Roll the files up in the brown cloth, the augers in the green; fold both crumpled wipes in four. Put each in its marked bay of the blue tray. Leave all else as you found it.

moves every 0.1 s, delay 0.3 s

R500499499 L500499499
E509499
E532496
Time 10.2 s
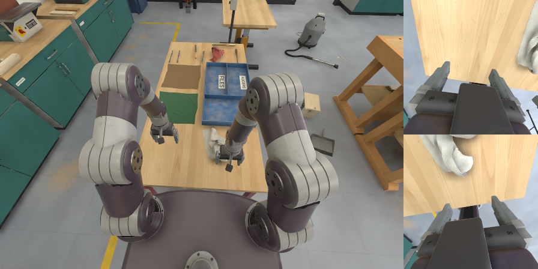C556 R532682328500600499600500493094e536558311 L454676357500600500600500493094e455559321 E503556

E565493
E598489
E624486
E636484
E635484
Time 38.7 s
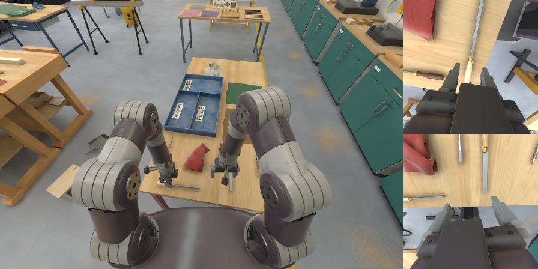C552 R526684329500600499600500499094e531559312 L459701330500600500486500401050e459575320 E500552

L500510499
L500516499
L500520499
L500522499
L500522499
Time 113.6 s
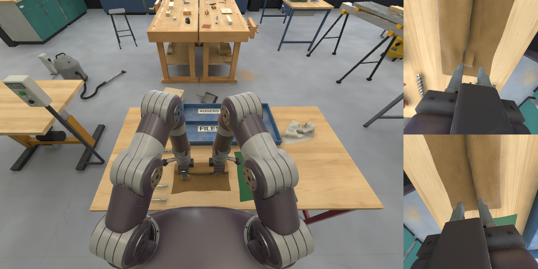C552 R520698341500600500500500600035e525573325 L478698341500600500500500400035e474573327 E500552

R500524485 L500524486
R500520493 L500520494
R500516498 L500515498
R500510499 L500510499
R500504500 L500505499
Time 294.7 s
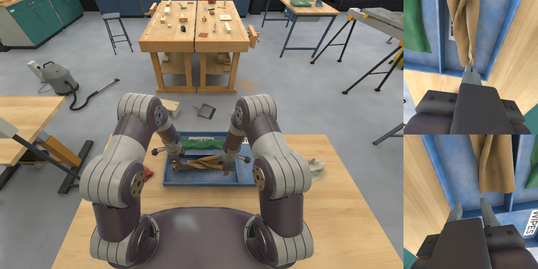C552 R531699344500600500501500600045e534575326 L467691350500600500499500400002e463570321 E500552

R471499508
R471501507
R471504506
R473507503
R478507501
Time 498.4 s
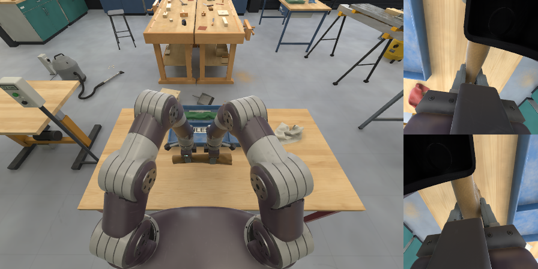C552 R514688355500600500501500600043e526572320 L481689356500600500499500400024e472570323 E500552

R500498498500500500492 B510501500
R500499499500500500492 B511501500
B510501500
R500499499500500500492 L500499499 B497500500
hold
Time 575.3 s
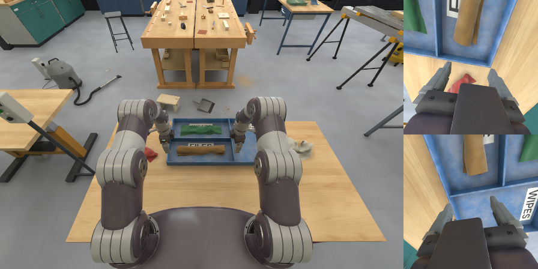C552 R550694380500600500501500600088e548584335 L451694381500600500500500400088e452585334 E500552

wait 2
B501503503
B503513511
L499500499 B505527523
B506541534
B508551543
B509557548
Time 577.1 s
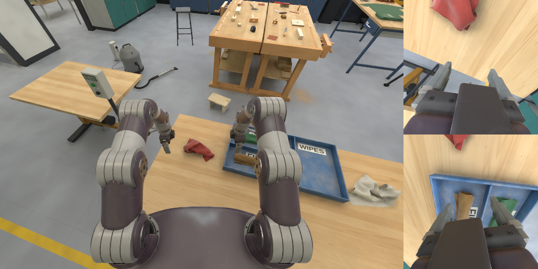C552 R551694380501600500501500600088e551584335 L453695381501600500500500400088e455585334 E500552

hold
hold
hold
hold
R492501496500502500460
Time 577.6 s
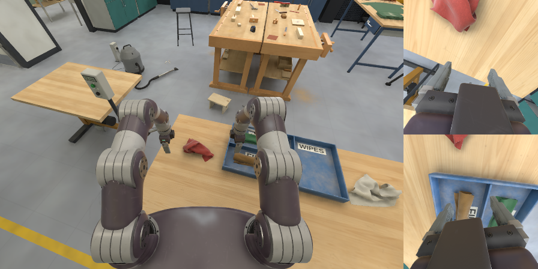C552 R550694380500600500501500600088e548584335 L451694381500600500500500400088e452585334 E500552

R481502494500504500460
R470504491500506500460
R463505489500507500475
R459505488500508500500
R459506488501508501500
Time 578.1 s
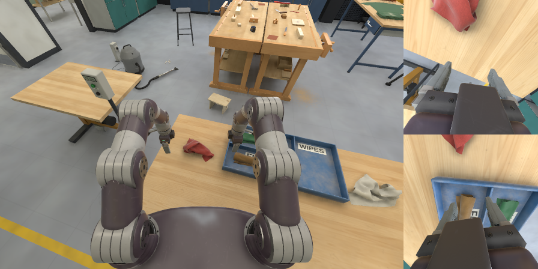C552 R545695379500600500504500600053e545584335 L451694381500600500500500400088e451585334 E500552

R461512490501508501500
R462517492500508501500
R463520493500507501500
R465519493500507501500
R471515494500506501500
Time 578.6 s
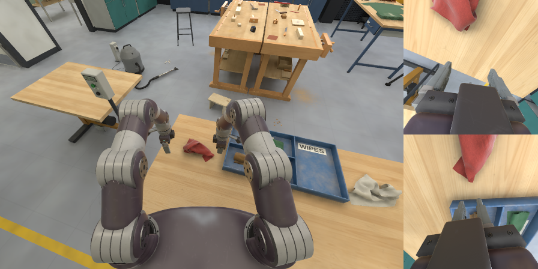C552 R525700374500600500518500598028e532586334 L451694381500600500500500400088e452585334 E500552

R479511495500504500500
R490505497
R497501499
hold
hold
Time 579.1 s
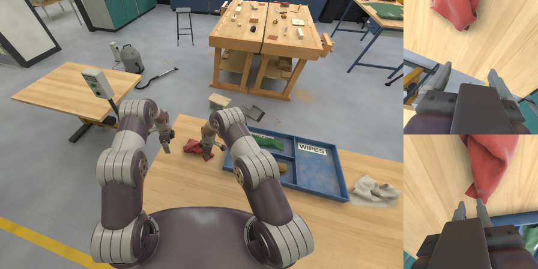C552 R508709371501600500530500596028e521595334 L451694381500600500500500400088e452585334 E500552

hold
hold
R501499499
R502499499
hold
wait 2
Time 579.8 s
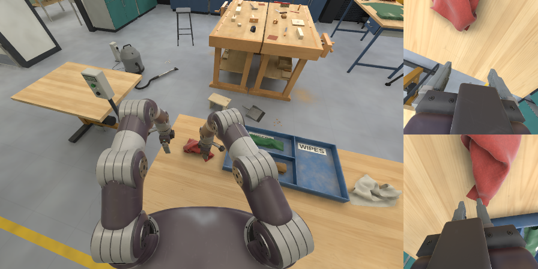C552 R507709371500600500530500596028e520595334 L451694381500600500500500400088e452585334 E500552

R500505499
R500512498
R500520498
R500524499
R500522499
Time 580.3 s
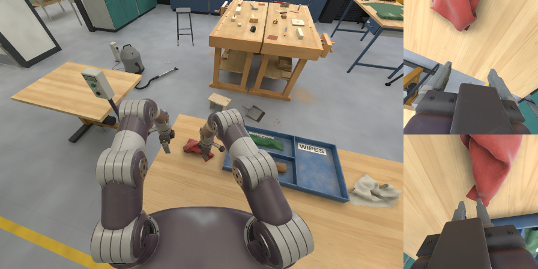C552 R507711371500600500530500596028e520596334 L451694381500600500500500400088e452585334 E500552

R500517498
R500510498
R501505499
hold
hold
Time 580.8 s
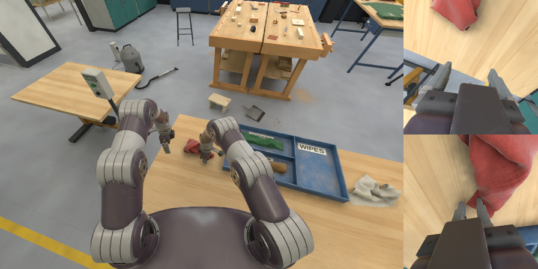C552 R507722371500600500530500596028e520606335 L451694381500600500500500400088e452585334 E500552

hold
R501502499500500500497
hold
R501502498499500500497
hold
R501502497499500500497
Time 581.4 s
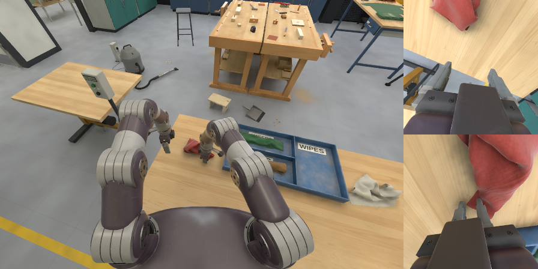C552 R507722372500600501530499596025e520607336 L451694382500600500500500400088e452585335 E500552

hold
R501502497499500500497
hold
R501502496499500500497
hold
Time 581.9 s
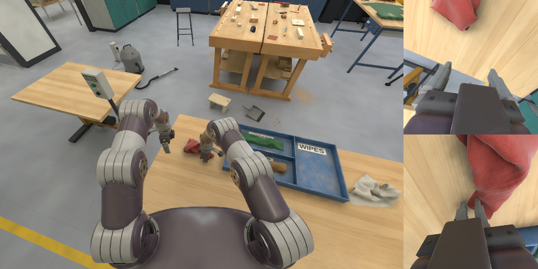C552 R507722372500600501530499595020e520607335 L451694381500600500500500400088e452585334 E500552

R501502497499500500497
hold
R501502497499500500497
hold
R501502496499500500497
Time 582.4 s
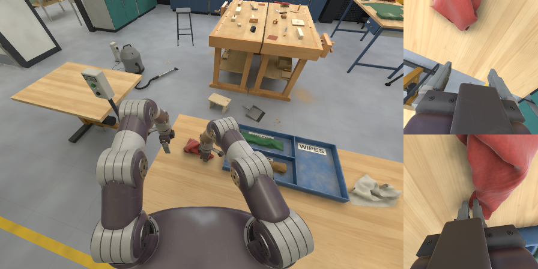C552 R507722372500600501530499595012e520607335 L451694381500600500500500400088e452585334 E500552

hold
R501503497499500500497
hold
hold
hold
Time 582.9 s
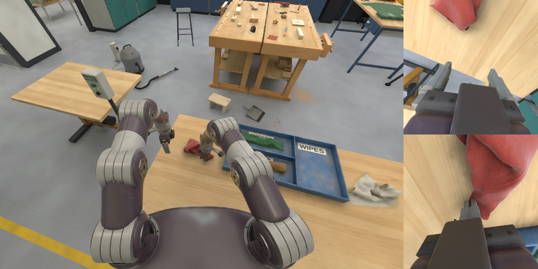C552 R507722372500600501530499595004e520607335 L451694381500600500500500400088e452585334 E500552

hold
R501502497499500499507
hold
R501503497499500500500
hold
hold
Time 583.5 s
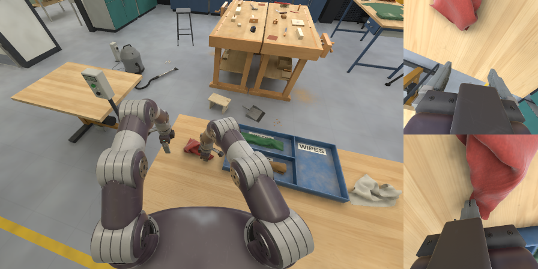C552 R507722372500600501530499595002e520607335 L451694381500600500500500400088e452585335 E500552

hold
R501503497499500500490
hold
hold
hold
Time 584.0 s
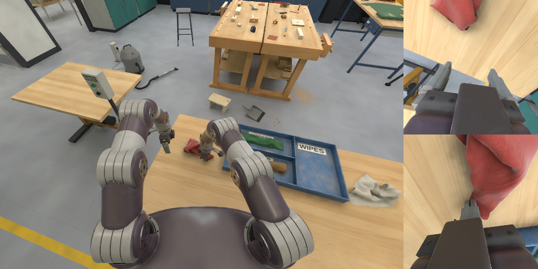C552 R507722372500600501530499595002e520607336 L451694381500600500500500400088e452585335 E500552

hold
R501497494499499500500 L500499497
R500490491 L500499495
R498480489500498500500 L500498493
R498472487500497500500 L500498491
R498470486500496499500 L500499489
R498470486499496499500 L500499489
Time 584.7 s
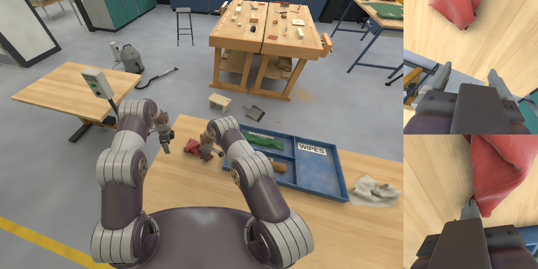C552 R507721370500600500529500596002e520604335 L451695380500600500500500400088e452585334 E500552

R498466489500496500500 L500499488
R499462491501495500500 L500499486
R500459492502493500500 L500499483
R500457493503492499500 L499499481
R500455493503492499500 L499499481
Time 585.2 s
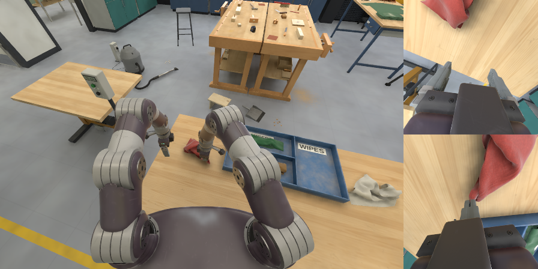C552 R506707364500600501523499597002e519588330 L451694376500600500500500400088e452582332 E500552

R499455494503492499500 L499499482
R500455494503493500500 L499499482500500501500
R501455494503493500500 L500499482
R504456495504494499500 L500499483
R507456497505497499500 L500499484
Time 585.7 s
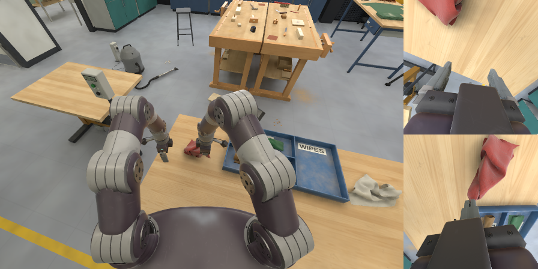C552 R505684361500600506510494599002e521568320 L450694367501600500500500400088e451577329 E500552

R509456498506499500500 L500499485
R511456498506500500500 L501499485
R511456498506500500500 L501499485
R512456499506500499500 L500499485
R512456499507500499500 L500499486
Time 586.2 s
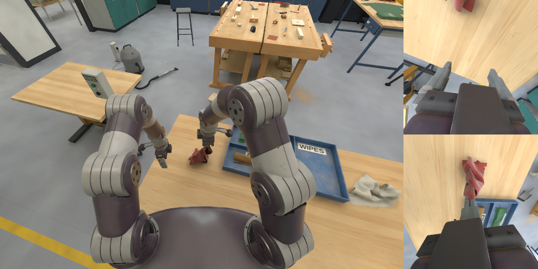C552 R507661359500599515501485599002e526551306 L450694359500600500500500400088e451574327 E500552

R511457499507500500500 L500499486
R509465498505500500500 L500499489
R507475498503500500500 L500500492
R504487500 L500500495
hold
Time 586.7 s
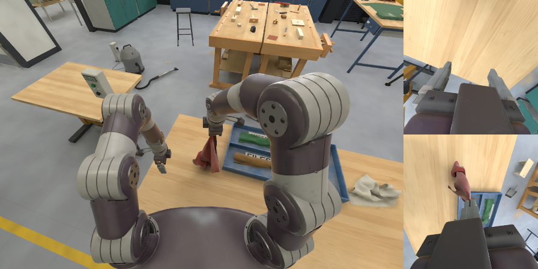C552 R513635358500596528501472596002e535539290 L450694350500600500500500400088e451572325 E500552

hold
R500499499501500500500
R500499498
hold
hold
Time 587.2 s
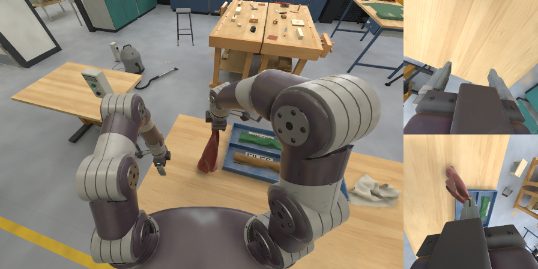C552 R515629358500595530501470595002e537537286 L450694348500600500500500400088e451571324 E500552

hold
hold
hold
hold
hold
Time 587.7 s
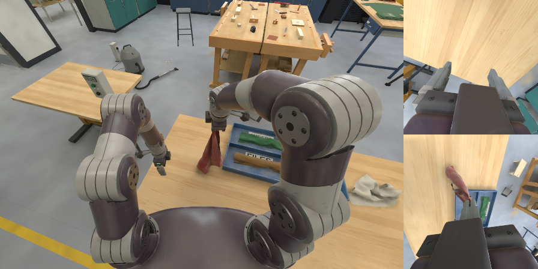C552 R515629358500595531501469595002e537537286 L450694348500600500500500400088e451571324 E500552

hold
hold
hold
hold
hold
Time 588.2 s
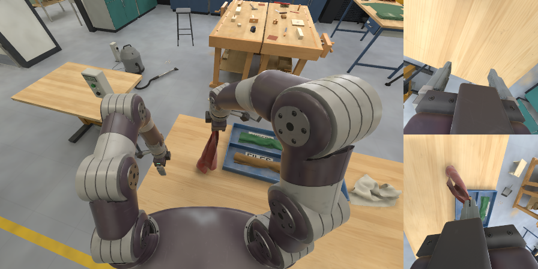C552 R515629358500595531501469595002e537537286 L450694348500600500500500400088e451571324 E500552

hold
hold
hold
hold
hold
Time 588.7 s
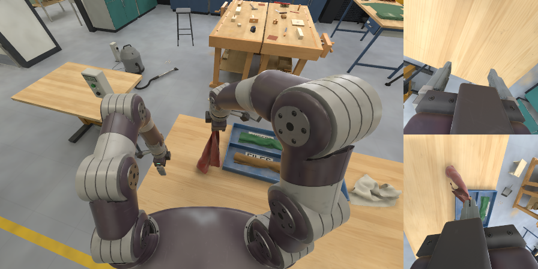C552 R515629358500595531501469595002e537537286 L450694348500600500500500400088e451571324 E500552

hold
hold
hold
hold
hold
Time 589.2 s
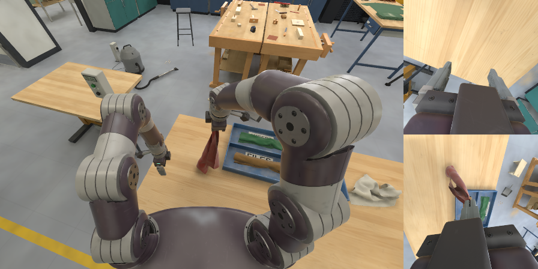C552 R515629358500595531501469595002e537537286 L450694348500600500500500400088e451571324 E500552

hold
hold
hold
hold
hold
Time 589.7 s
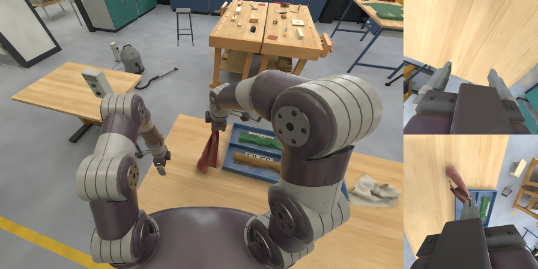C552 R515629358500595531501469595002e537537286 L450694348500600500500500400088e451571324 E500552

hold
hold
hold
hold
hold
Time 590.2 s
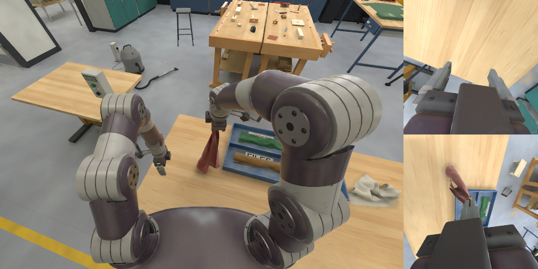C552 R515629358500595531501469595002e537537286 L450694348500600500500500400088e451571324 E500552

hold
hold
hold
hold
hold
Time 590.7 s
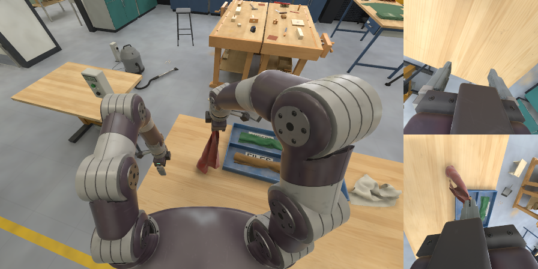C552 R515629358500595531501469595002e537537286 L450694348500600500500500400088e451571324 E500552

hold
hold
hold
hold
hold
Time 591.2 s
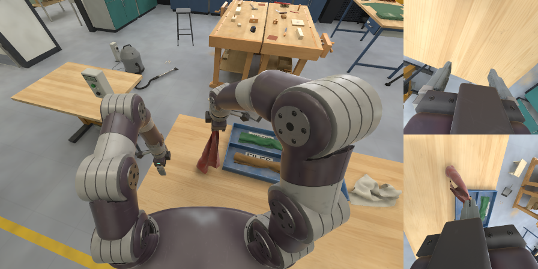C552 R515629358500595531501469595002e537537286 L450694348500600500500500400088e451571324 E500552

hold
hold
hold
hold
hold
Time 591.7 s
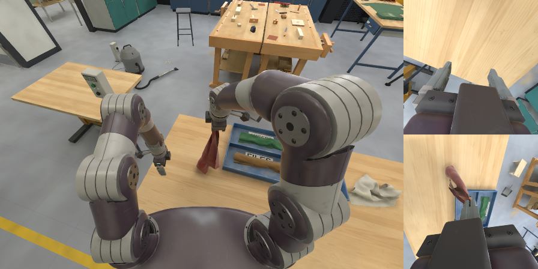C552 R515629358500595531501469595002e537537286 L450694348500600500500500400088e451571324 E500552

hold
hold
hold
hold
hold
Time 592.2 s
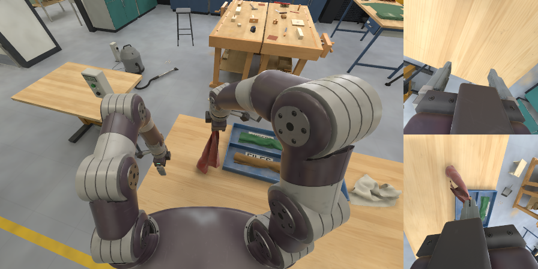C552 R515629358500595531501469595002e537537286 L450694348500600500500500400088e451571324 E500552

hold
hold
hold
hold
L503499498504501500497
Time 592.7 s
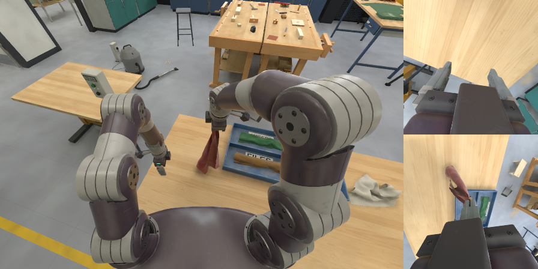C552 R515629358500595531501469595002e537537286 L450694348500600500500500400088e451571324 E500552

L506499496508502500500
L510498495512504500500
L514498494515505500500
L515499492517505499500
L516498492518505499497
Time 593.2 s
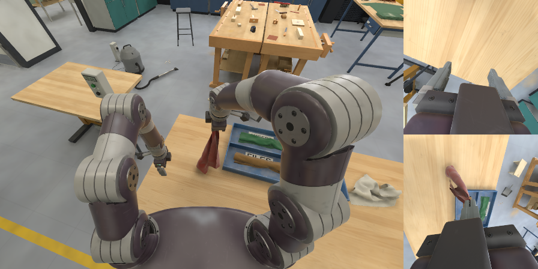C552 R515629358500595531501469595002e537537286 L451694348500600506498506400088e452571323 E500552

L517498493517503498500
L518498493515501496497
L520497492512497492500
L523497493508493488497
L524498493506491486500
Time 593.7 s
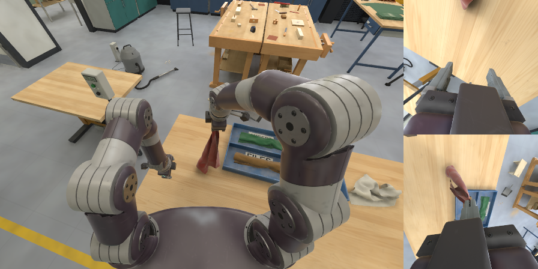C552 R515629358500595531501469595002e537537286 L459694345503593536491536407082e457571318 E500552

L525498492506491485497
L525498492506490485500
L524498493506490485497
L524498493506490485500
L524497493506491485497
